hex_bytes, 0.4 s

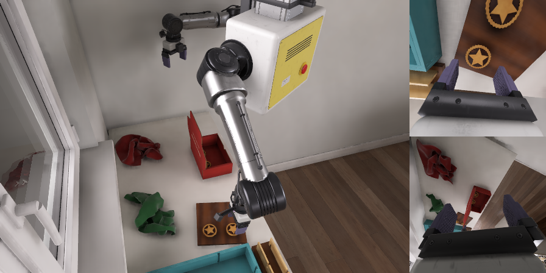R -140 669 1285, 0 100 0, 67 0 74, 94. L 129 1042 646, -11 99 -3, -29 0 96, 71. Base. Camera 1117, 0 67 74, 100 0 0

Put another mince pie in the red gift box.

8008008008008008000007C17FF9C98097F88013E9800800800
